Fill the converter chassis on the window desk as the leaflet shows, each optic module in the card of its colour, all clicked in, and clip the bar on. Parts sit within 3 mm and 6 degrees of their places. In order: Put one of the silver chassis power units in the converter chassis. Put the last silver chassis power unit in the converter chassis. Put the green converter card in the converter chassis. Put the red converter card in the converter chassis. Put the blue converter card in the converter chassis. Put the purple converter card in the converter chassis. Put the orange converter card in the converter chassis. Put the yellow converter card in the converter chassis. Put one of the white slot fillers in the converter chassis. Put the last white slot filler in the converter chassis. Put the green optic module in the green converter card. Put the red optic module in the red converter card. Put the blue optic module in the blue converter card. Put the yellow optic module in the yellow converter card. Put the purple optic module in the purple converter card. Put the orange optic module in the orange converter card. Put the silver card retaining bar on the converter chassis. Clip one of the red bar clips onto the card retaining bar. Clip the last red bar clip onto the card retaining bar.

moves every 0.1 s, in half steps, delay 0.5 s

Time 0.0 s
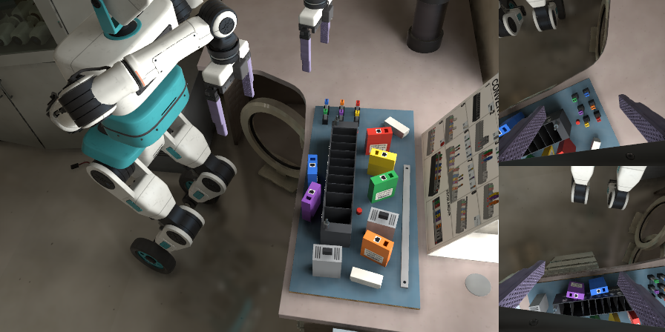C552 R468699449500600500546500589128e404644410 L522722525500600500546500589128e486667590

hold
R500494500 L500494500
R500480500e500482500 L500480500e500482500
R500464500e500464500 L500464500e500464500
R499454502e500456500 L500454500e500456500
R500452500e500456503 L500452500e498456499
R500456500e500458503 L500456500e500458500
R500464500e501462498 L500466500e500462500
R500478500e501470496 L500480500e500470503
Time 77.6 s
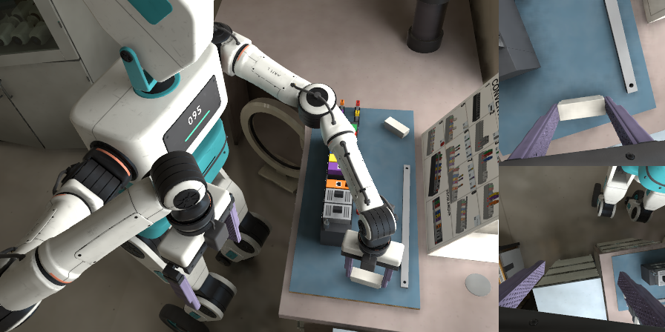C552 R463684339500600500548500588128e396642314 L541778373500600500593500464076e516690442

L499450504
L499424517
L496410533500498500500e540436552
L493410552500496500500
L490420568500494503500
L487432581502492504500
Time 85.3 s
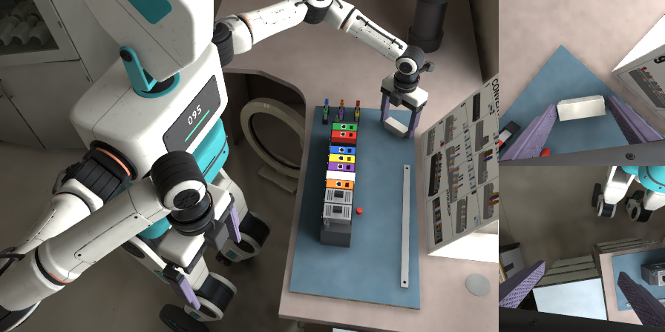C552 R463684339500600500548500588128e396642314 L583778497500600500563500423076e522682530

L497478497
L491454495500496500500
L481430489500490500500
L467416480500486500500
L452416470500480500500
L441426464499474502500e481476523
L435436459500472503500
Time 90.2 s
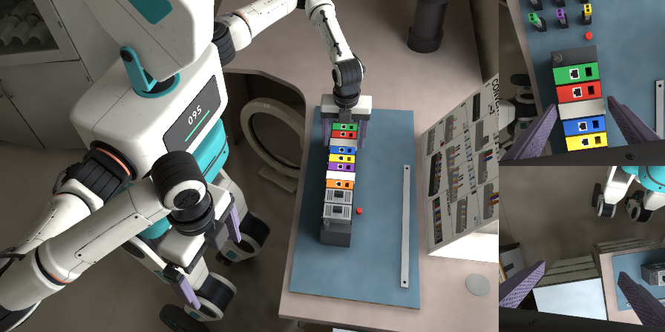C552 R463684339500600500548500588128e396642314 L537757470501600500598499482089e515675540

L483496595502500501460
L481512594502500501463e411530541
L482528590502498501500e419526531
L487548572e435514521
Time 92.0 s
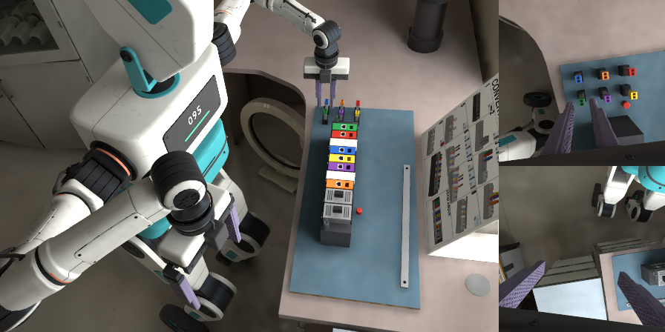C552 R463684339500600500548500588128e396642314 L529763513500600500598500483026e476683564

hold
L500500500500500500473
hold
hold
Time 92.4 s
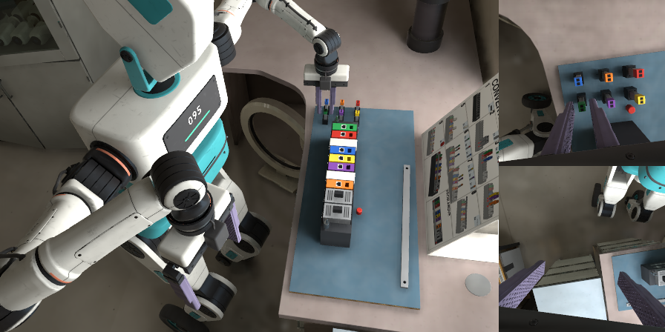C552 R463684339500600500548500588128e396642314 L529770513500600500599500483026e478682564

hold
hold
hold
hold
hold
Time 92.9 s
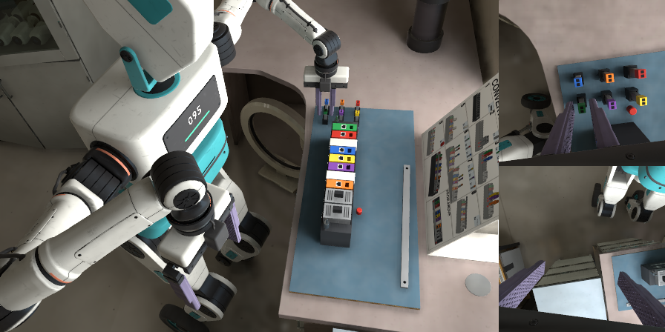C552 R463684339500600500548500588128e396642314 L529771513500600500599500483016e478682564

L500480500
L500456500
L500430497
L504412493e494510501
L511408478e522506492
L521412460e551492486
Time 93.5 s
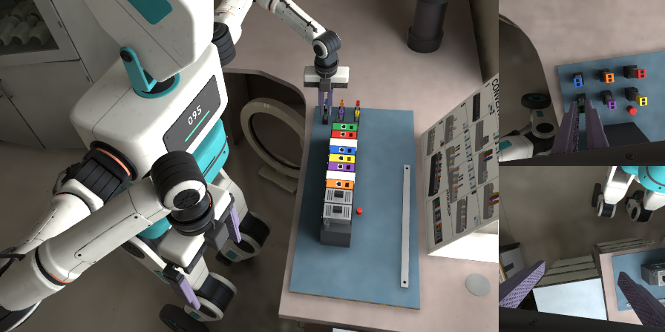C552 R463684339500600500548500588128e396642314 L529769513500600500598500483011e477682564

L530424442502502501500
L536438429
L541456420
L544474417
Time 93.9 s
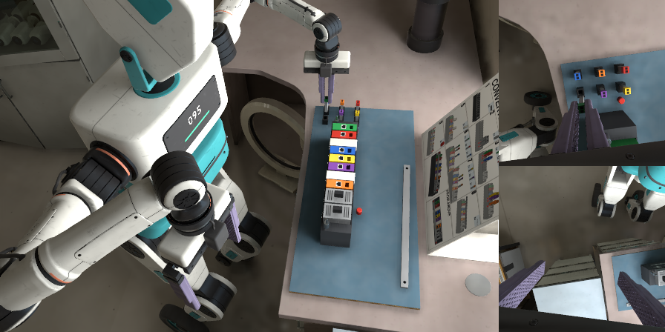C552 R462684339500600500548500588128e396642314 L530754512501600500599499483011e475683564

L539498426
L530520442e549480460
L518536466
L509540486498502499500
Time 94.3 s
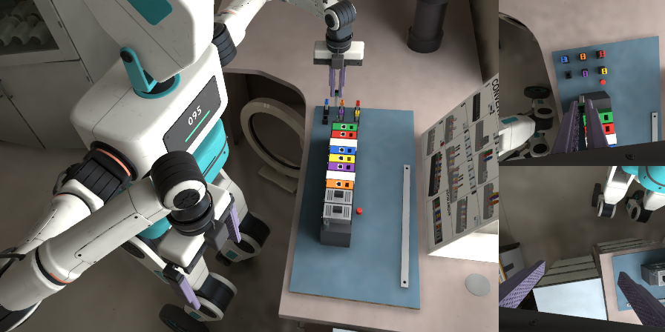C552 R463684339500600500548500588128e396642314 L538737496500600501598500482011e495678557

L503526497
L500508500
hold
hold
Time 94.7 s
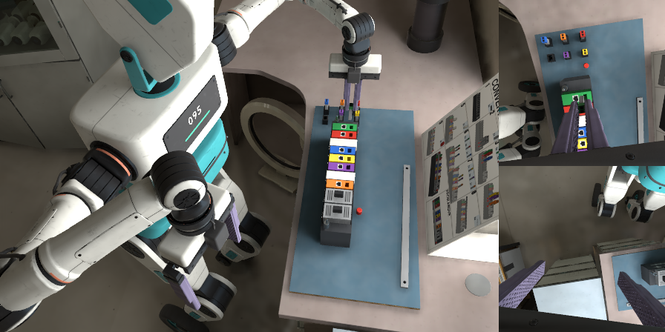C552 R463684339500600500548500588128e396642314 L545740483500600501598500482011e507673548

L500508500
L500518500
L500524500
L500526500
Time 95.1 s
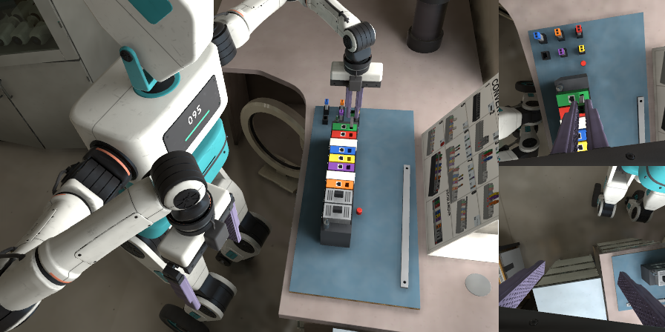C552 R463684339500600500548500588128e396642314 L545744483500600500598500481011e507674548

L500530500
L500532500
L500532500
L500532500
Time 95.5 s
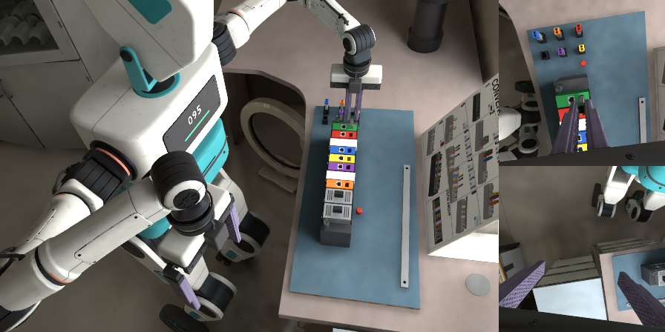C552 R463684339500600500548500588128e396642314 L545747483500600500598500481011e507675548

L499538502
L499532502
L499522502
hold
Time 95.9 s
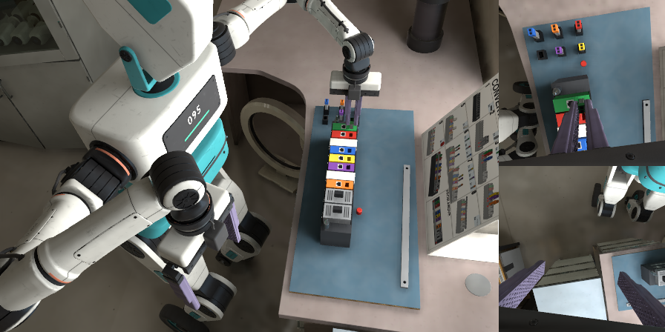C552 R462684339500600500548500588128e396642314 L545752483500600501598500481011e508675547

hold
L499510502
L499502502499498502513
hold
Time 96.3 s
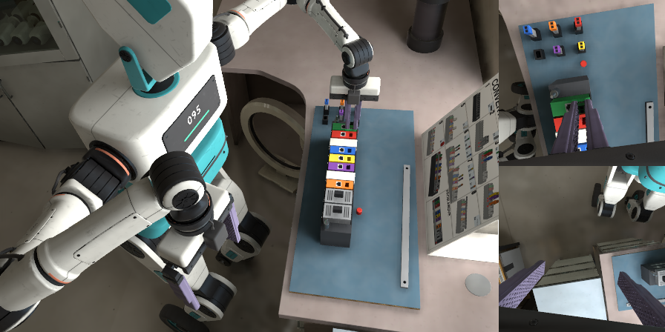C552 R462684339500600500548500588128e396642314 L545756483501600500598499481011e508676547

L500502500500500500500
hold
hold
hold
hold
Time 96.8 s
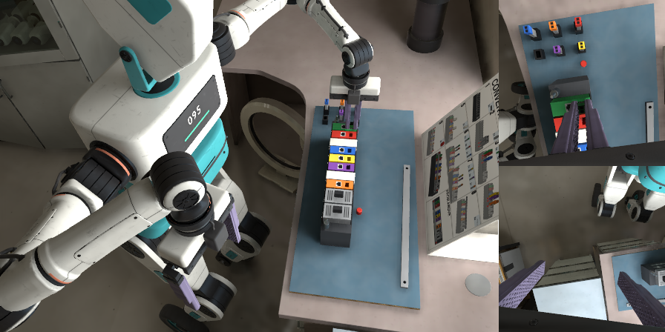C552 R462684339500600500548500588128e396642314 L545756483500600500598500482011e508676547

hold
L501480506
L503464515500500500503
L510460537
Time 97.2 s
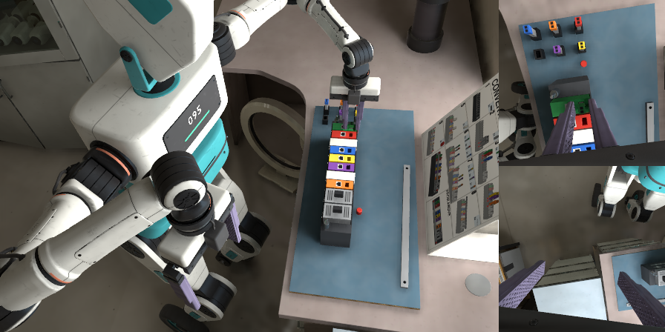C552 R463684339500600500548500588128e396642314 L545756483500600500598500482024e508676547

L519466558
L524482577500498500500
L526498587
L526514590
L526528587502498501500
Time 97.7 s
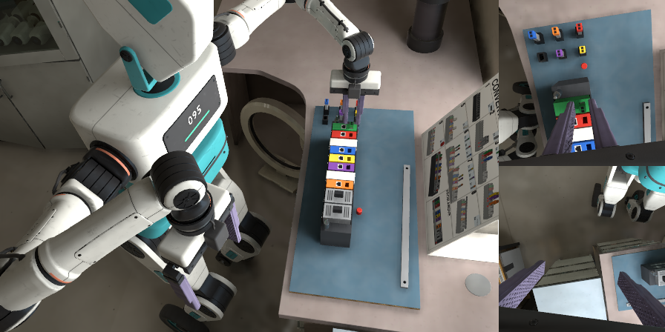C552 R462684339500600500548500588128e396642314 L546750487500600500598500482024e505676550

L522546576
L518556562
L512552542
L506542521
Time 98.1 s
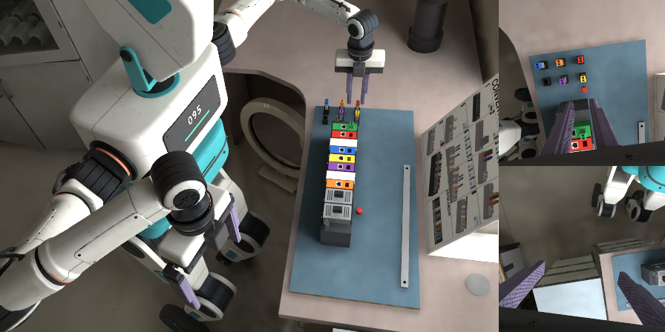C552 R463684339500600500548500588128e396642314 L551748503500600499598500482027e498677555

L502524507
hold
hold
hold
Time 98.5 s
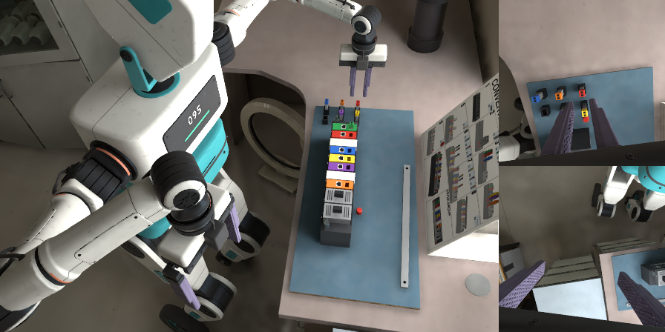C552 R463684339500600500548500588128e396642314 L555759519499600500599501483027e493678558

hold
L501518498
L500534497500498500500
L498538499
L500532500
L500518500
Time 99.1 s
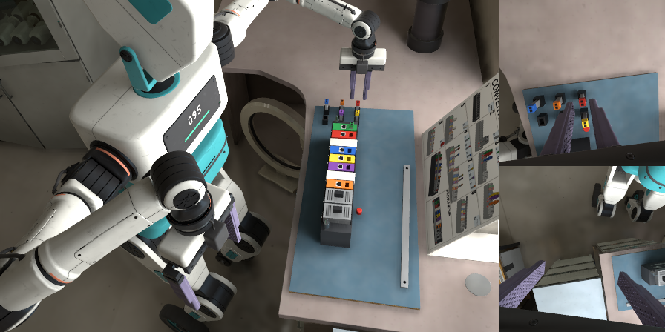C552 R463684339500600500548500588128e396642314 L556763520500600500599500483027e493678558

L500506500
hold
L500500500500500500473
hold
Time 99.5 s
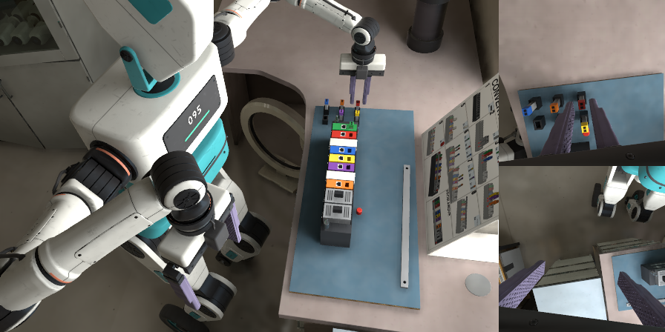C552 R463684339500600500548500588128e396642314 L556769519499600500599501484027e495678556

hold
hold
hold
hold
hold
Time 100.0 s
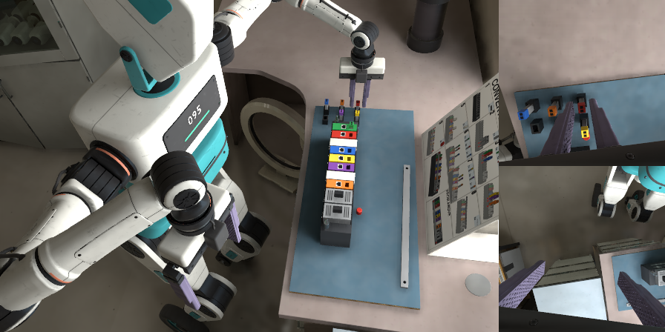C552 R463684339500600500548500588128e396642314 L556771519500600500599500484027e495678556

hold
L500478500
L498452499
L496424486
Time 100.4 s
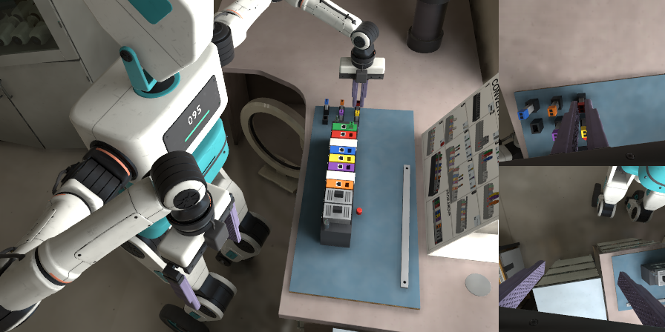C552 R463684339500600500548500588128e396642314 L556771519500600500599500484011e495678556

L492408472
L487408453500502500500
L481418435
L477430418
L475444409
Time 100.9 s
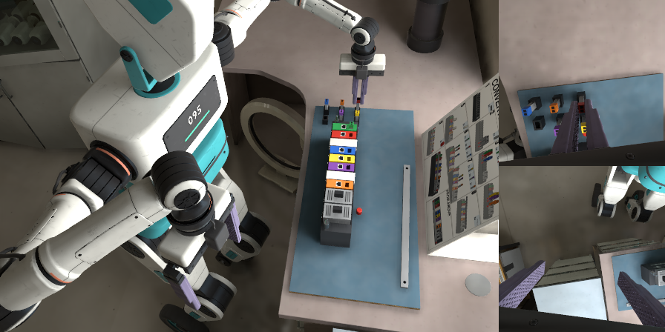C552 R463684339500600500548500588128e396642314 L555764519500600500599500484011e493678558

L474458403499502502500
L474474400
L473496404
L476516417e543490461
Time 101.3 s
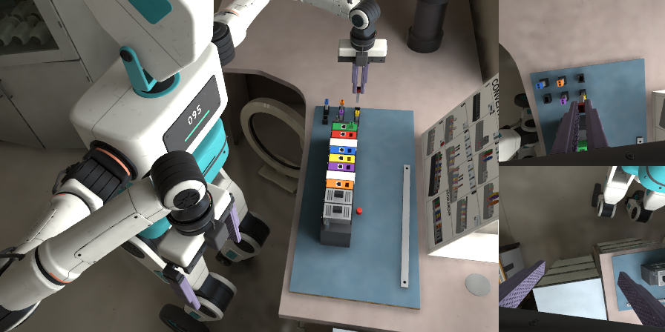C552 R462684339500600500548500588128e396642314 L552744507501600500599499483011e496677556

L484534445499502502500e529494472
L493540471
L498526490
L498508499498500499500
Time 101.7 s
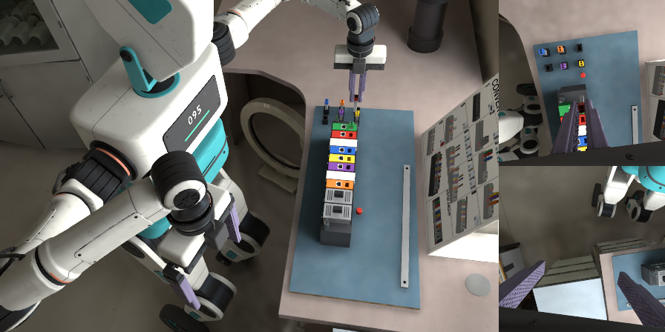C552 R463684339500600500548500588128e396642314 L547736486501600500598499483011e507675548

hold
L502500501
L502502501
L500508500
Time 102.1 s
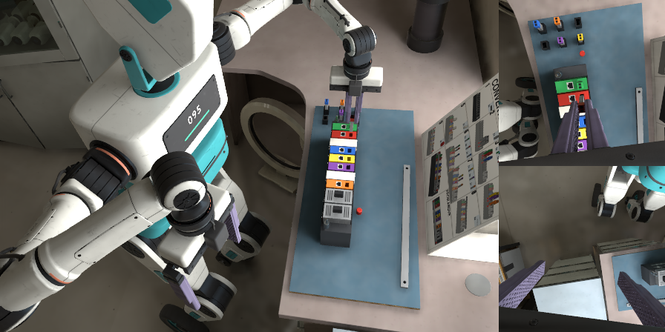C552 R463684339500600500548500588128e396642314 L543743475500600500598500482011e512675543

L500516500
L500524500
L500526500
L502530501
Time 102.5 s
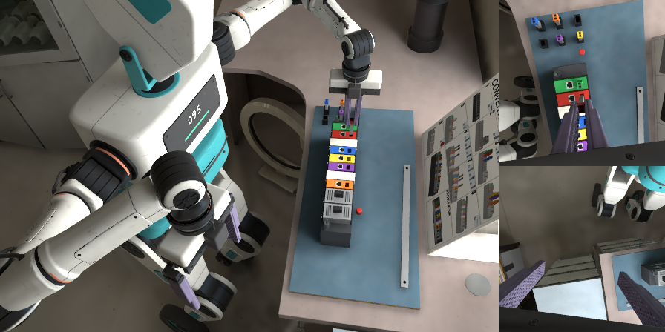C552 R463684339500600500548500588128e396642314 L544744475500600500598500482011e512675544

L502532501
L500532500
L500532500
L502538501
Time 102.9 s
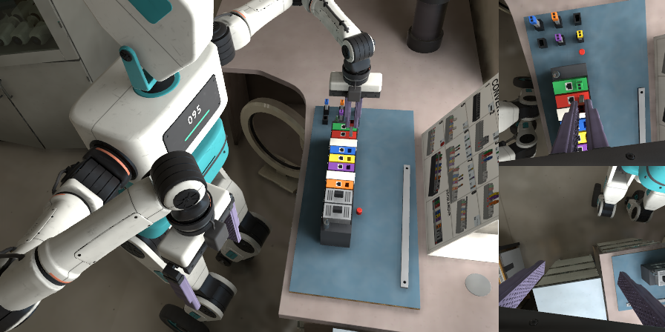C552 R463684339500600500548500588128e396642314 L543748475500600500598500482011e512676544

L502534501
L502522501
hold
hold
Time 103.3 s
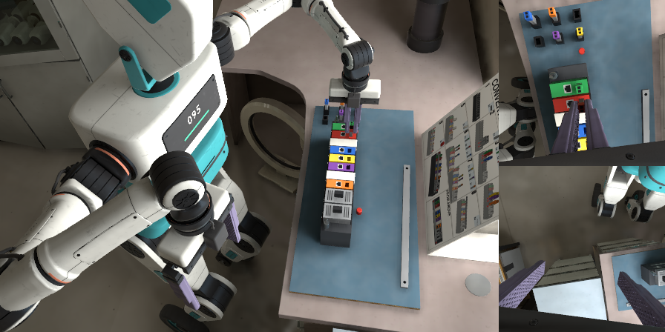C552 R462684339500600500548500588128e396642314 L543753475501600500598499482011e512677543

L502510501
L502502501500500500513
hold
L500500500
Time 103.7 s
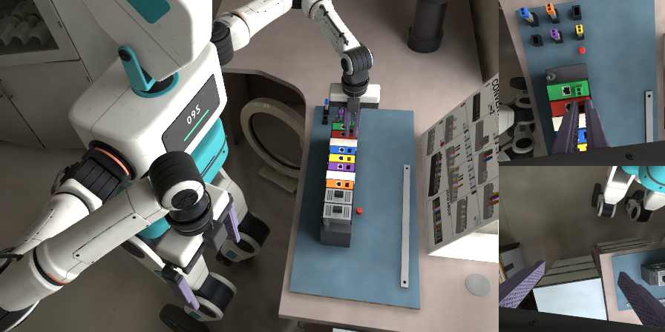C552 R462684339500600500548500588128e396642314 L544756475500600500598500482011e512678543

L500500500
hold
hold
L498482506
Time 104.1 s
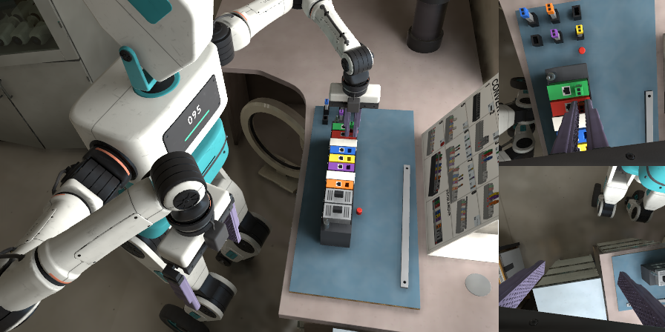C552 R463684339500600500548500588128e396642314 L544756475500600500598500482021e512678543

L496464515500500500503
L490458536
L485464558
L481476578
L478492589500498500500
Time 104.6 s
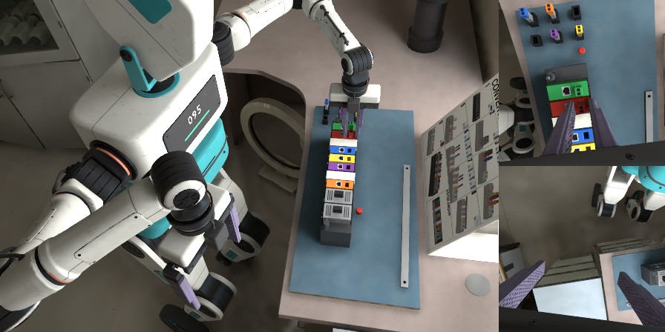C552 R463684339500600500548500588128e396642314 L544756475500600500598500482024e512678543

L475506592
L475516592502498501500e417510540
L477526590e421512533
L479532587e424510525
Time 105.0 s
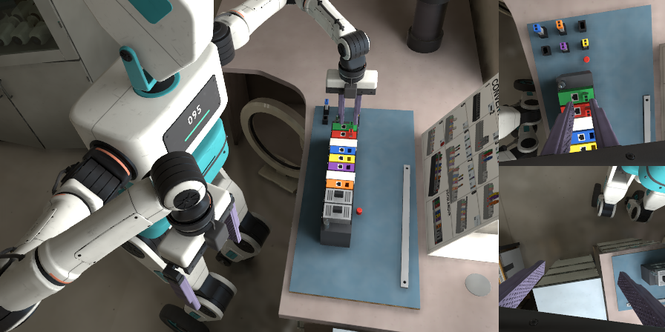C552 R463684339500600500548500588128e396642314 L541747485501600499598499482027e501677553

L479542581e432506519
L482550571502498501500
L489548548
L494538526
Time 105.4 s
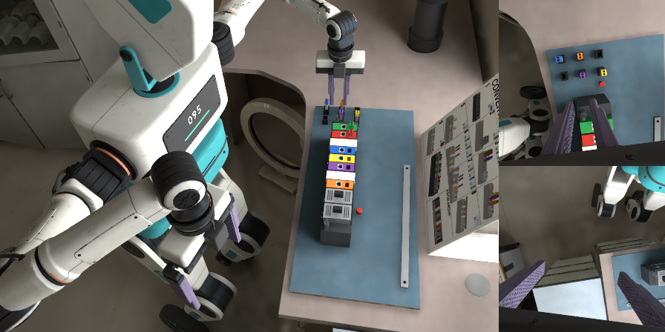C552 R462684339500600500548500588128e396643314 L536749505501600499599499483027e483679562

L497520510
L500506503
hold
hold
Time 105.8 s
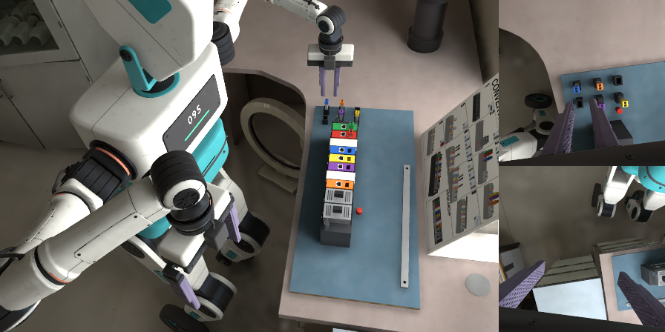C552 R462684339500600500548500588128e396642314 L532757521500600499599500484027e472679565

L500518500
L500536497
L501538498
L500532500
L500518500
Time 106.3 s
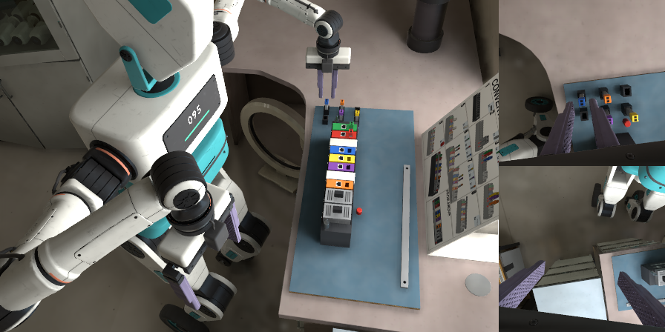C552 R463684339500600500548500588128e396642314 L531762524500600500599500484027e471679566

L500506500
hold
L500500500500500500473
hold
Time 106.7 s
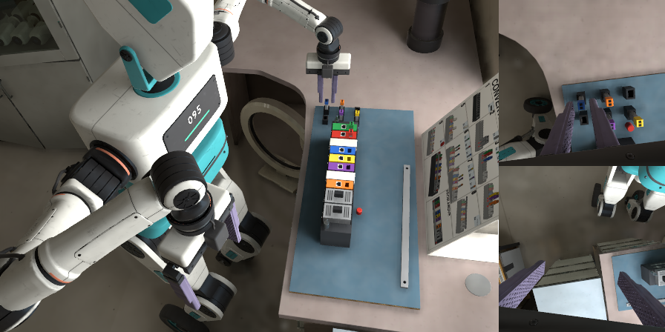C552 R463684339500600500548500588128e396642314 L531769524500600500599500484027e474678565

hold
hold
hold
hold
hold
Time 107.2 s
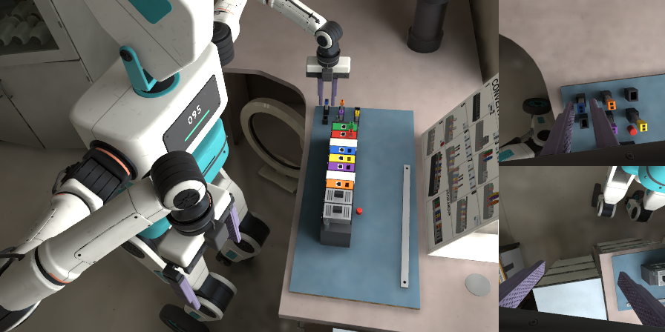C552 R463684339500600500548500588128e396642314 L531771524500600500599500484027e474678565

hold
L500478500
L500454497
L502432486e487508503
L503416471e500512500
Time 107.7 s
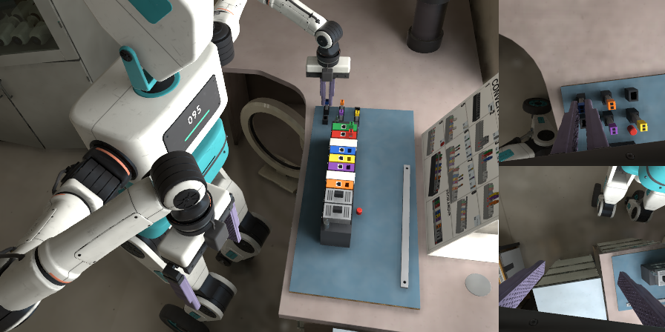C552 R463684339500600500548500588128e396642314 L531771524500600500599500484011e474678565

L507414454
L510420438500502500500
L512430424
L511440415
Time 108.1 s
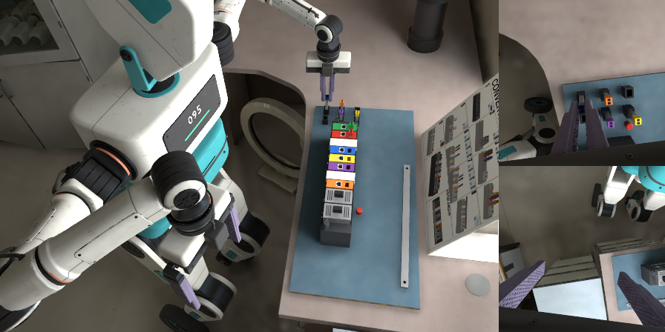C552 R462684339500600500548500588128e396642314 L531762522500600500599500484011e472679565

L513450409
L514458405
L515468401499502502500
L515478398
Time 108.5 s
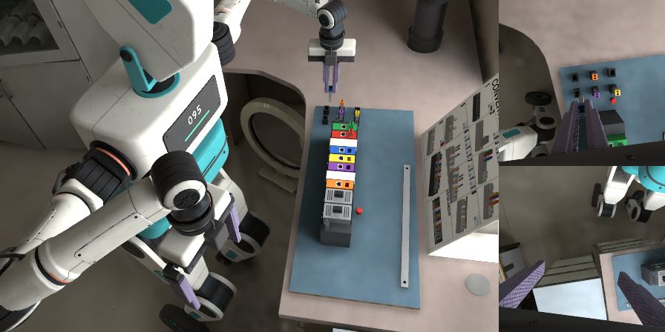C552 R463684339500600500548500588128e396642314 L534744510501600500599499483011e480679563

L515490398
L514504399e572486433
L513522409e561490434
L515538423e549498439
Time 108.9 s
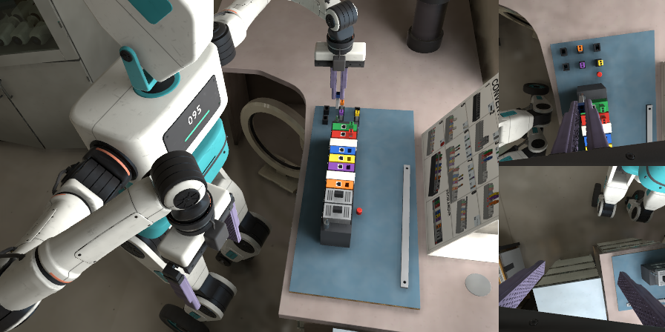C552 R463684339500600500548500588128e396642314 L537734489500600500598500483011e500676554

L510546451498502499500
L504544477
L499528494
hold
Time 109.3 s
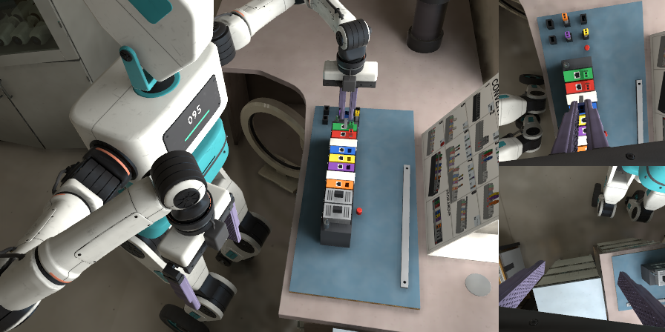C552 R463684339500600500548500588128e396642314 L540735467500600501598500482011e516673538

hold
hold
L500508500
L500518500
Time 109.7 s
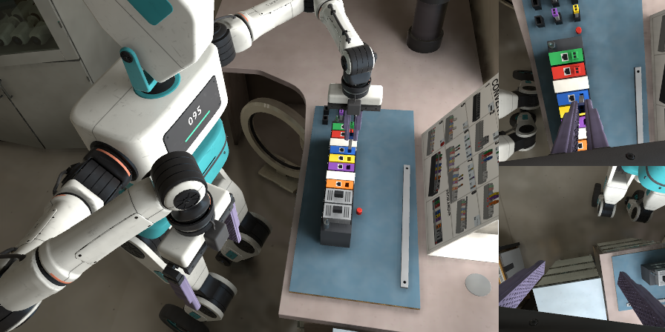C552 R463684339500600500548500588128e396642314 L541744460500600500598500481011e521675533

L500524500
L500526500
L500530500
L500532500
L500532500
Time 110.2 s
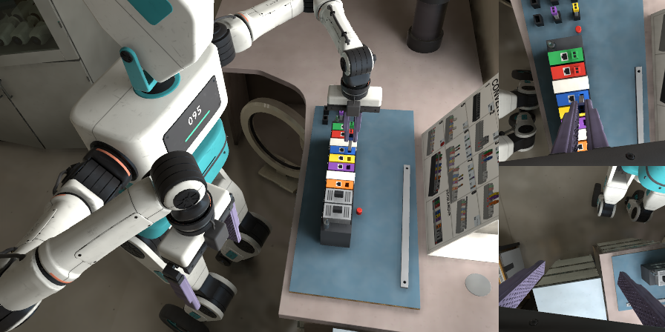C552 R463684339500600500548500588128e396642314 L541745460500600500598500481011e520676533

L500532500
L500536500
L500532500
L500522500
